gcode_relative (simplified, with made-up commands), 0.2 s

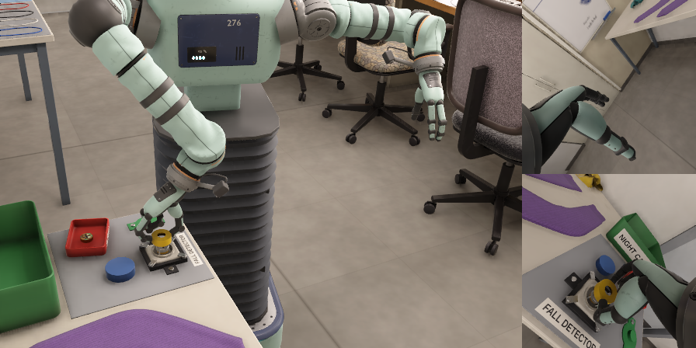R 509 -167 40, 0 0 -100, 27 -96 0, 19, tips 14 18 92, 14 61 92, 6 37 53. L 381 412 180, 0 0 -100, -100 0 0, 81, tips 13 10 103, 18 -89 104, 3 -89 105. Base. Camera 1423 -189 718, -84 20 -51, 21 98 4

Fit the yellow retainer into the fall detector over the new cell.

T1 G91 G1 X-0.6 Y1.0 Z-8.1 A0.0 B-0.1 C-0.5 S3.7
T2 G91 G1 X-0.4 Y-0.4 Z0.3
